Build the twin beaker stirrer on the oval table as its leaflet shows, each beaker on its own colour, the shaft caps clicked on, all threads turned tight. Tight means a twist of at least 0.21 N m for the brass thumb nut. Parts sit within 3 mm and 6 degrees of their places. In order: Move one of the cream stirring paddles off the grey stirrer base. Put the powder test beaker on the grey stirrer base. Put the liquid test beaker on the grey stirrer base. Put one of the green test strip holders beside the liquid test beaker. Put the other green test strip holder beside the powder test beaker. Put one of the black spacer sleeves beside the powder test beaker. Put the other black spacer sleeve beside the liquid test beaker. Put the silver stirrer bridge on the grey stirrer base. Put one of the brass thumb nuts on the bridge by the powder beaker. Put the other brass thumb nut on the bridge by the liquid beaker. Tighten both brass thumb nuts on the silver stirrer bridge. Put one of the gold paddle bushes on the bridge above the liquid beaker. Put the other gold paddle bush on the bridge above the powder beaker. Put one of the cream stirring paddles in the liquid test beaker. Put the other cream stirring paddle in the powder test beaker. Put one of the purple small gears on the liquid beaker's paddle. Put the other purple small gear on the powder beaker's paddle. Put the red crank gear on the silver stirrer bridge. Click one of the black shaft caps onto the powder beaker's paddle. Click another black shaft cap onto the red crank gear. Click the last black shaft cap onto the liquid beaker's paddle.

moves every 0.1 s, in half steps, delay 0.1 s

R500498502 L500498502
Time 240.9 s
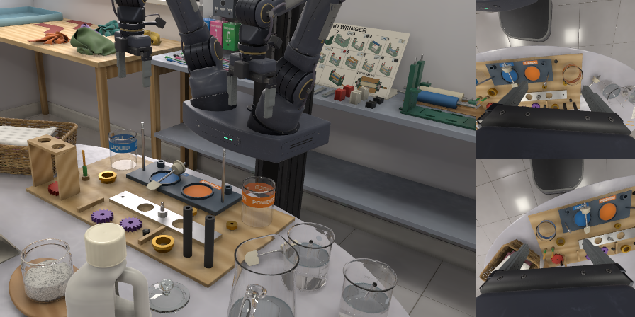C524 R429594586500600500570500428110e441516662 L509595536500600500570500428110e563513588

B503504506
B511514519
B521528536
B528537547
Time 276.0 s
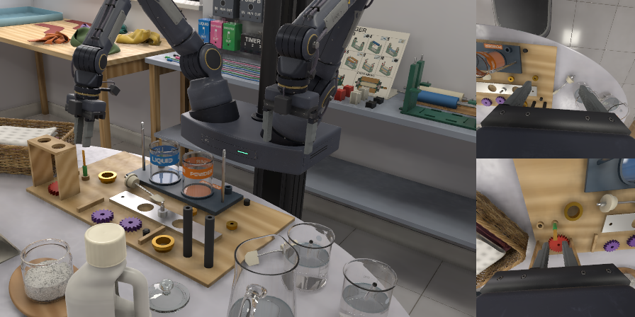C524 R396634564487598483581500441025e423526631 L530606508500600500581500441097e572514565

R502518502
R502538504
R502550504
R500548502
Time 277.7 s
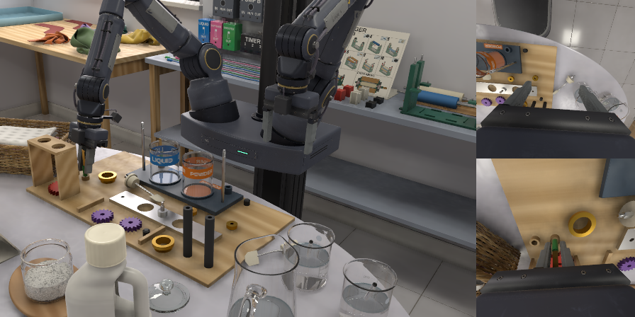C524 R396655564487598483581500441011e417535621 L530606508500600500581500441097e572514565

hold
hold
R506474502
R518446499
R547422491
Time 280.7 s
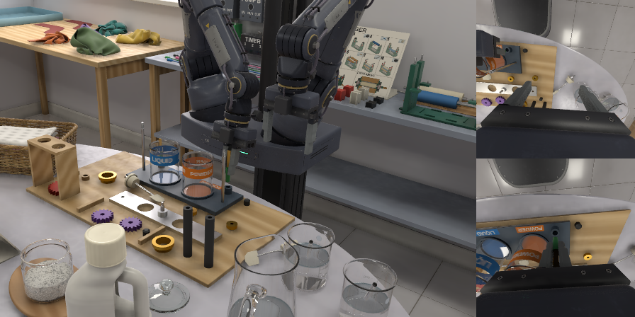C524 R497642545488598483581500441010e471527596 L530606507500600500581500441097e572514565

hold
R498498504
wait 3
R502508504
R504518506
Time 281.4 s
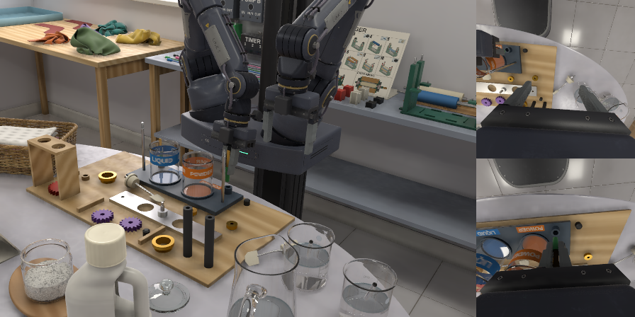C524 R497642545488598483581500441010e471527596 L530606507500600500581500441097e572514565

R504518506
R502512504
R500508502
R498510502
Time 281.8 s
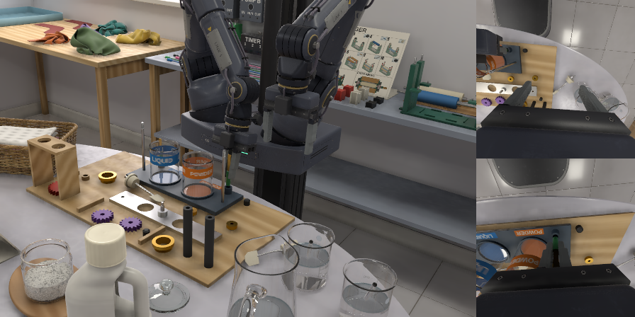C524 R497646546487598483581500441010e472528594 L530606507500600500581500441097e572514565

R500514502e499510490
R500518504
R498520502
R500518502
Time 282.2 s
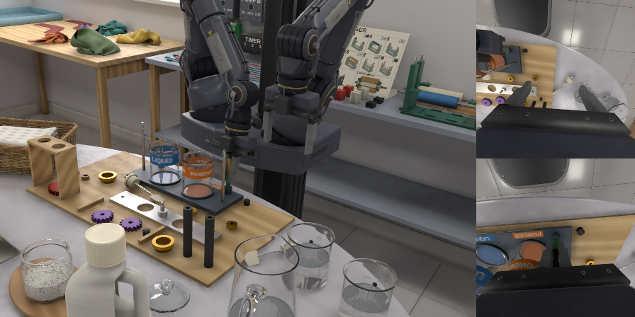C524 R497649546488598483581500441010e473530592 L530606507500600500581500441097e572514565

R500510502
hold
hold
R498500502500500500510
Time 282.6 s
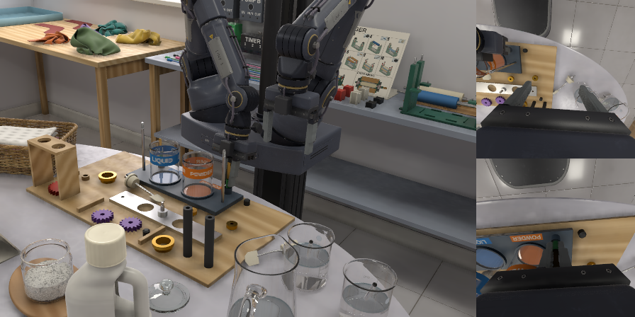C524 R498651546488598483581500441010e474531591 L530606507500600500581500441097e572514565

R498500502500500500508
hold
hold
R500494502 L496500500500500500492
R500474502 L481508485
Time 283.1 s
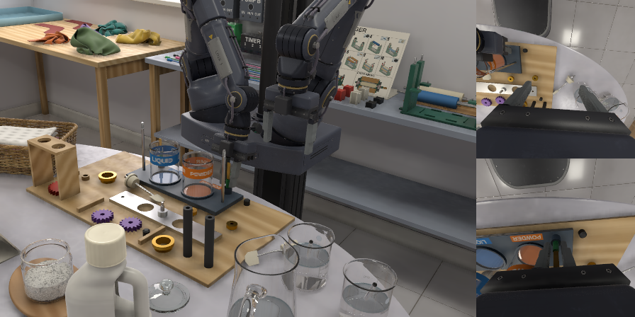C524 R497651546488598483581500441019e474531591 L530606507500600500581500441097e572514565

R500452502 L462518469500500500480
R500438502 L442528450
R500432502 L429534439500500500472
R496428504 L423538431
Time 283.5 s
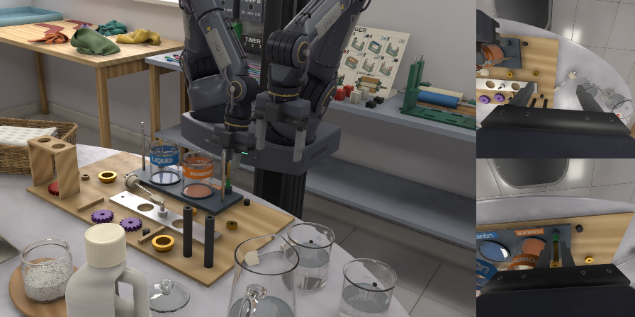C524 R497642546488598483581500441018e470526597 L522611499500600501581500441071e563518552

R487430513 L421540429498500500487e436544418
R456442535504500498500 L421540431
R428452559506500496500 L421540431498498500488
R409460573508500495500 L421538431
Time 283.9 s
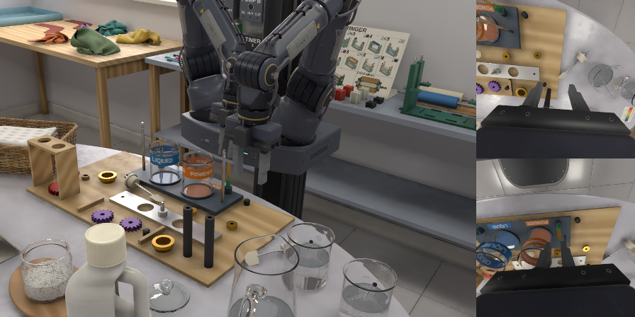C524 R491628550489598484581500441018e460519609 L505619484500600501581500441045e549528536

R407462577508500495500 L425536435498500500494
R407464577508500495500 L438530444
R409466575508500495500 L455520461
R409466575508500495500 L478510479498500502500
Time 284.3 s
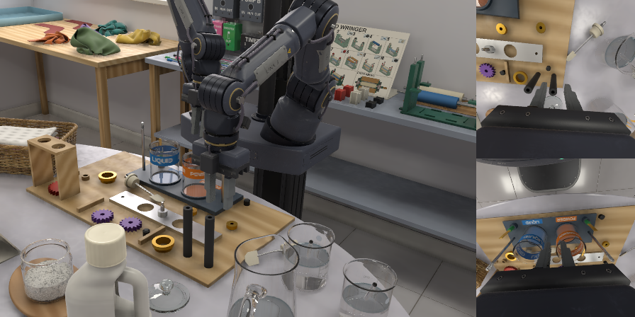C524 R472621565492599489581500441018e447514630 L491627471501600501581500441034e537540526

R405464577508500495500
R407464575508500495500
R407464575508500495500 L500496502
R407464575508500495500
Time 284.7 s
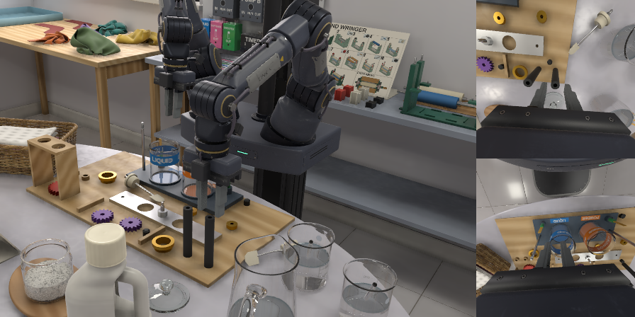C524 R452613580496600494581499441018e444513652 L490628469500600500581500441034e537541525

R409466573508502495500
R426470559508502495500
R443478546506500498500
R470488524
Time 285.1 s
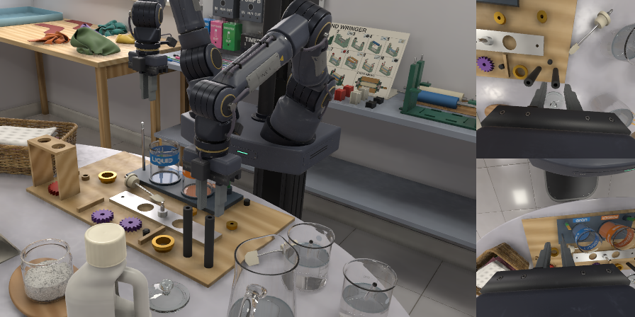C524 R435607593500600499581499441018e448513664 L489627469500600500581500441034e536541525

R487494511502500500500
hold
hold
hold
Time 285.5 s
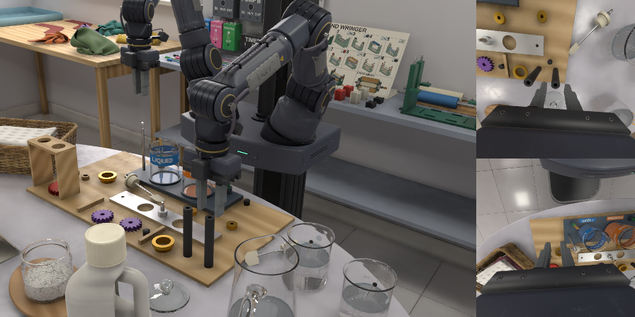C524 R432606595501600500581499441018e448513665 L489628469500600500581500441034e536541525

hold
R504500500
hold
hold
hold
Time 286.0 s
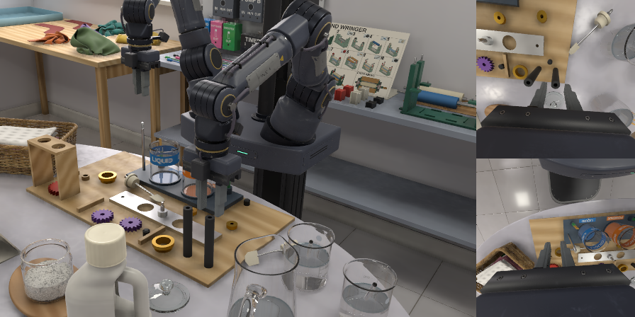C524 R433606595500600500581500441018e448513664 L489628469500600500581500441034e537541525

L500520500
L500540500
L500552500
L500544500
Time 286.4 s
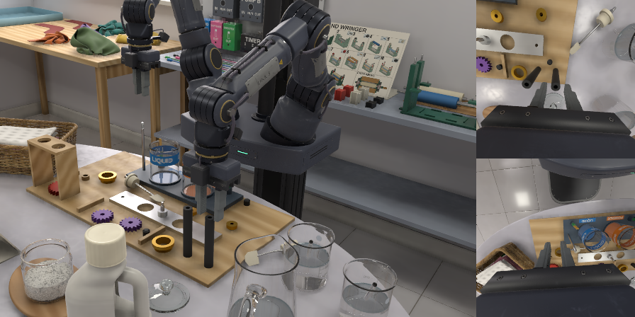C524 R433606595500600500581500441018e448513664 L489632469500600500581500441034e536542524

L502528502
hold
hold
L500496500500502500466
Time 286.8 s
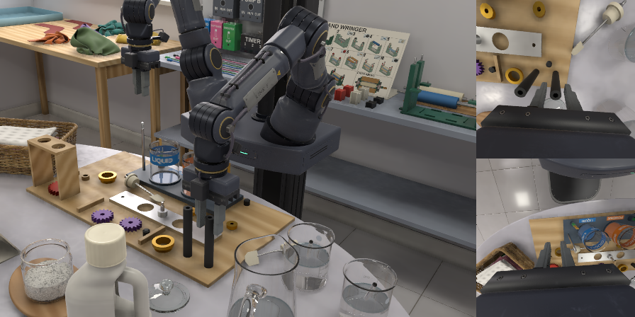C524 R433606595500600500581500441018e448513664 L489638469500600500581500441034e535545523

hold
hold
hold
hold
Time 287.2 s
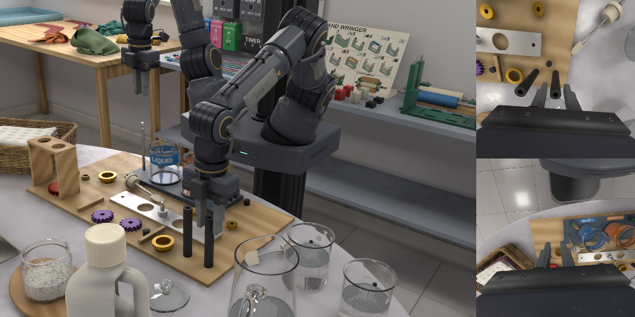C524 R433606595500600500581500441018e448513664 L489638469500600500580500441020e535545523

hold
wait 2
L500476504
L500450506
L502426522
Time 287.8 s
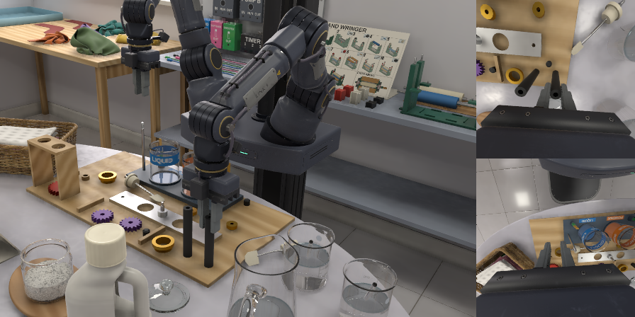C524 R433606595500600500581500441018e448513664 L489635469500600500580500441019e535543524

L505416540
L506406554
L506398562
L505400572
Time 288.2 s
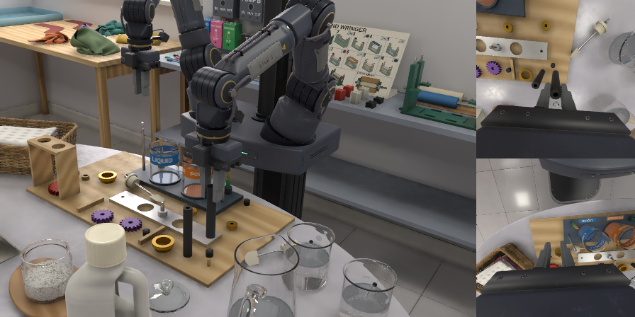C524 R433606595500600500581500441018e448513664 L490617477500600500580500441019e541531533

L506410582
L507428596
L509446606
L510464614
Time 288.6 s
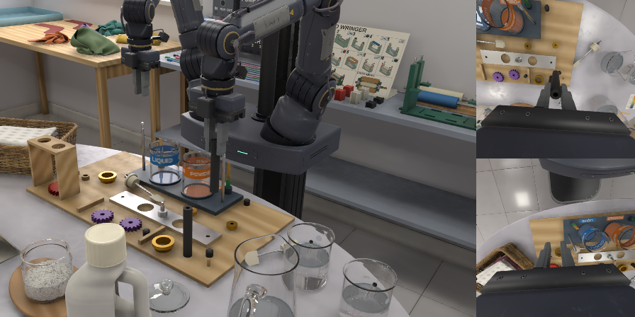C524 R433606595500600500581500441018e448513664 L491600495500600500580500441019e549520546

L510476620
L508484620
L508484616
L507486598
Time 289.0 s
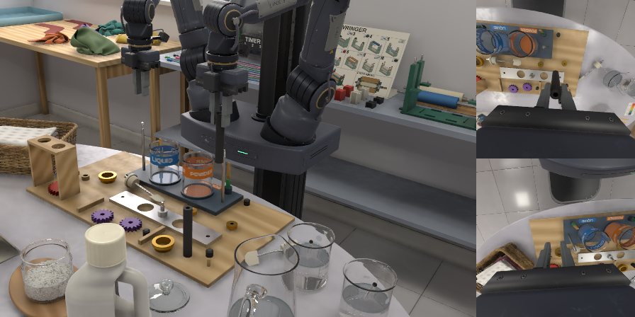C524 R433606595500600500581500441018e448513664 L492596516500600500580500441019e556515556

L507490572
L505496542
L503498516
hold
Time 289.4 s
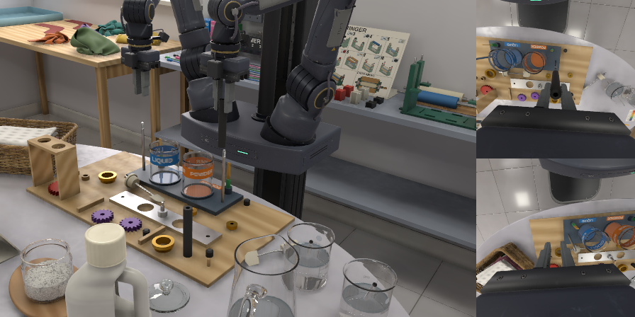C524 R433606595500600500581500441018e448513664 L493594531500600500580500441019e562513562

hold
L507508508
L513516513498500500500
L513514511
